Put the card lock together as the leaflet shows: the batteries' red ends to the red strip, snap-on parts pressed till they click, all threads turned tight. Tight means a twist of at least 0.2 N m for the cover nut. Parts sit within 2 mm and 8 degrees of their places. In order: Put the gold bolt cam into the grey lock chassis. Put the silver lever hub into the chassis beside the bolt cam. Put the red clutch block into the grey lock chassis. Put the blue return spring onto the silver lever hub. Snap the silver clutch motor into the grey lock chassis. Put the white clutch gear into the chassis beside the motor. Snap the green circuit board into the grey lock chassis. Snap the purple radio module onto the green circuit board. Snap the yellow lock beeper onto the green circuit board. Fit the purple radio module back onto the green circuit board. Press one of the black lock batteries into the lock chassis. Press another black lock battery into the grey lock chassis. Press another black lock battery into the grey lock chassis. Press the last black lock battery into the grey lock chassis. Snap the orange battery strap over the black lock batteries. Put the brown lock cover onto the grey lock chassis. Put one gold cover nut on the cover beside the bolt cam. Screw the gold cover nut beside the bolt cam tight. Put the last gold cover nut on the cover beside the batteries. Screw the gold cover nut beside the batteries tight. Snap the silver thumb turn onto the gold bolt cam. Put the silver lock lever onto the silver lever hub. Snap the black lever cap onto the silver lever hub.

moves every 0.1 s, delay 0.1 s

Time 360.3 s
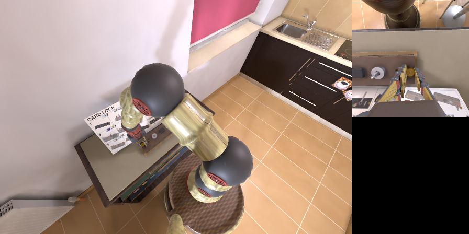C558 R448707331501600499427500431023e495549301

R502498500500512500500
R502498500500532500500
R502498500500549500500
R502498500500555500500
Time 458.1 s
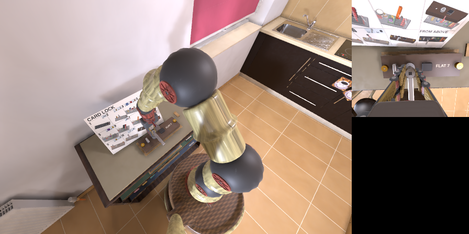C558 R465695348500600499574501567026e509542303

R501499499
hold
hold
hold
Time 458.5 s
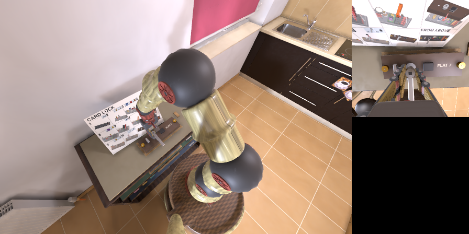C558 R465696347500600499574501567026e509543302

hold
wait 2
R503498500
hold
hold
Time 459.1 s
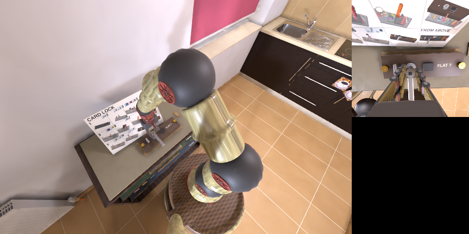C558 R465696348500600499574501567026e509543303

hold
R501500500
R501502500
R502504500
R502506500
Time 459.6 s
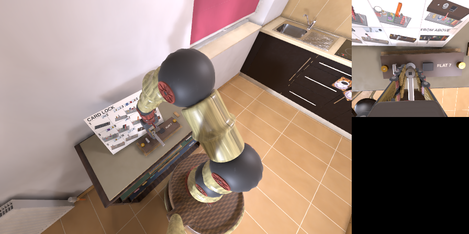C558 R465697348500600499574501567026e509543303

R502506500
R501504500
R501504499
hold
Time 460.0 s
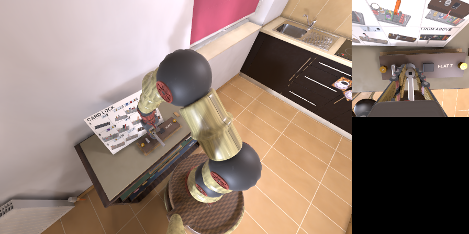C558 R465698348500600499574501567026e507544305

hold
R501500499
R501496499
R501495499
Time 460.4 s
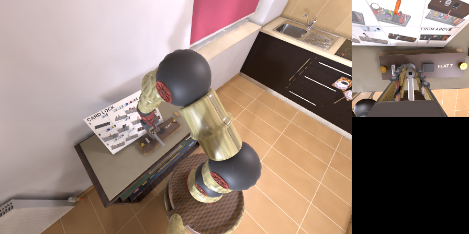C558 R465698348500600499574501567026e507544305

hold
R502498499
R502501499
R501504500
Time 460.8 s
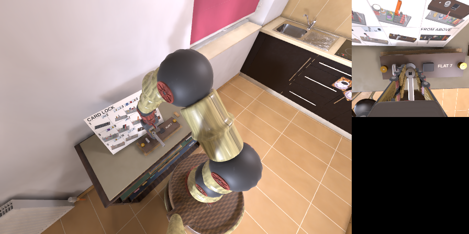C558 R465698348500600499574501567026e508544304

R501504500
R501502500
hold
hold
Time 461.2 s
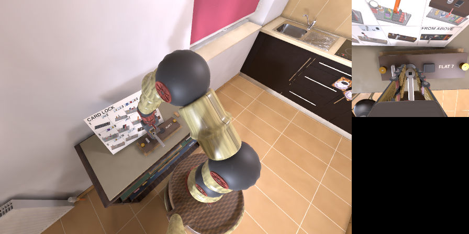C558 R465700348500600499574501567026e507545305

hold
R501501500500499500500
R501504500
R502506499
R502505499
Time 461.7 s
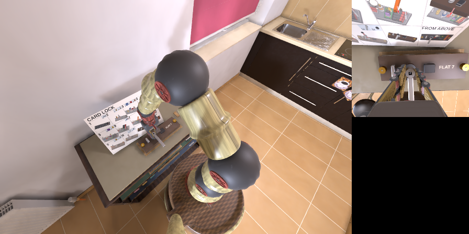C558 R465700348500600499573501568026e507545305

R502505499
R502505499
hold
hold
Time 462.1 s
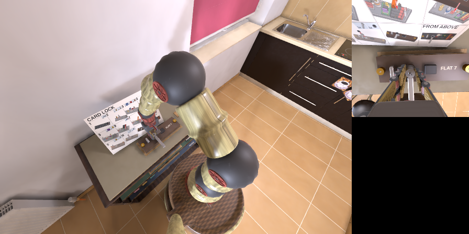C558 R465703348500600499573501568026e505546307

R501501500500500500510
R501501500500500500507
hold
hold
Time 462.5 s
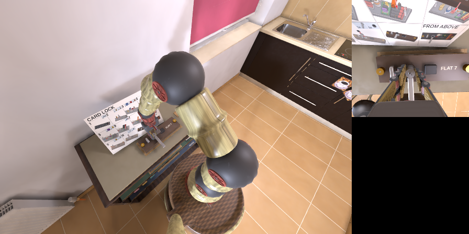C558 R465704348500600499573501568027e505547307

hold
hold
hold
hold
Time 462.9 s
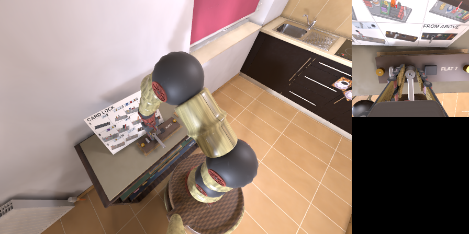C558 R465704348500600499573501568033e505547307

hold
hold
R501496499
R501486499
R502473500500501501500
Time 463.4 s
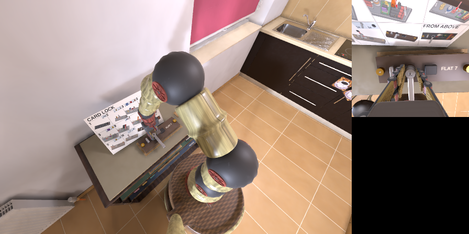C558 R465703347500600499573501568033e505547307

R502459500500505501500
R501452500501511501500
R500449501501516500500
R499450502500519500500
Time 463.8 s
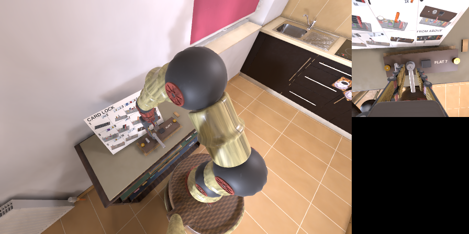C558 R465688348498600500580501560033e513540299

R497451505500520501500
R495452506500521501500
R494453508501521501500
R492453510501520501500
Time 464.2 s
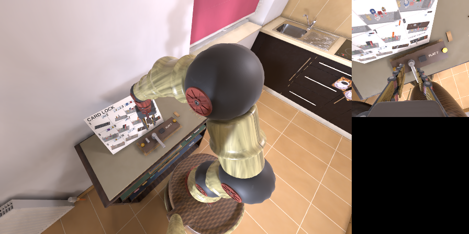C558 R463668350497600501593502536033e521534290

R489455512500520501500
R485457516500520501500
R481463521500520501500
R477469525500520502500
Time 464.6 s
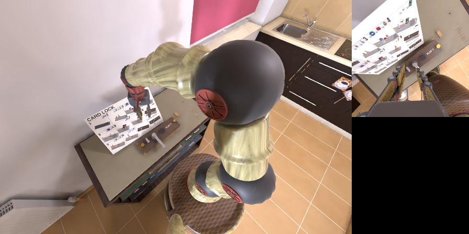C558 R458651356497600503600503508033e524531287

R473477528500520502500
R471483531500520502500
R470490533501520502500
R469494534501521502500
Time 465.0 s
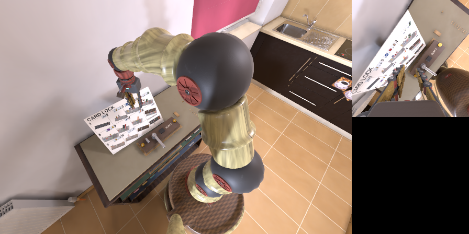C558 R446642367496600504598505480033e518532293

R469496533501520502500
R469496533500520503500
R469495533501520503500
R470496533501520503500
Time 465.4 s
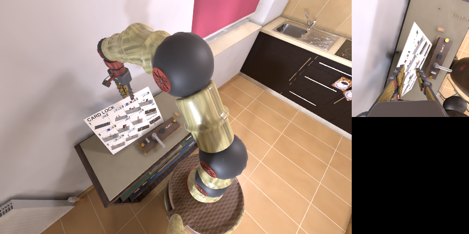C558 R433641381495600505588507453033e507537304

R469498534501520503500
R470503533500519503500
R474513529500515502500
R480522523501509502500
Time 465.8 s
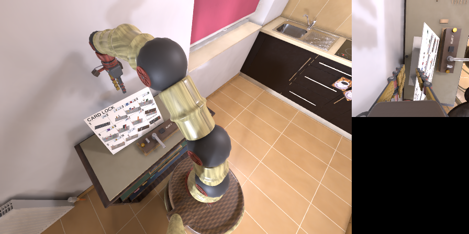C558 R420642394494600507571509431033e497545315

R488525513501504501500
R496519505
R501510500501500501500
hold
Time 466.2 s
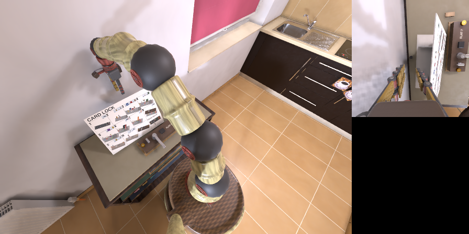C558 R415651399494600507567509426033e491551321

hold
hold
hold
hold
